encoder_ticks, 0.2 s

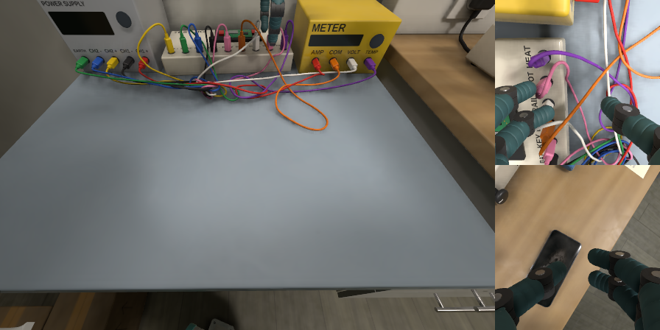R joints 74 85 -57 108 -101 98 -21, 450 -419 239, 15 -31 -94, -51 -84 20, 19, tips 0 -19 146, 12 18 147, -12 17 147. L joints 96 35 -99 56 -71 72 -121, 587 151 95, 0 0 -100, -92 -40 1, 51, tips 0 30 146, 12 -46 149, -12 -29 147. Torso joints 488. Base. Head 23 53. Camera 176 29 237, 55 23 -80, 39 -92 0
2893,3011,1394,3273,904,3164,1808,19,0,-19,146,12,18,147,-12,17,147,3138,2449,920,2680,1243,2864,673,51,0,30,146,12,-46,149,-12,-29,147,488,0,0,2048,2306,2654

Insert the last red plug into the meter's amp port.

2892,3010,1394,3273,903,3164,1808,19,0,-18,145,12,17,146,-12,17,147,3136,2434,926,2631,1248,2879,641,44,0,30,146,12,-31,147,-12,-28,147,488,0,0,2048,2306,2653
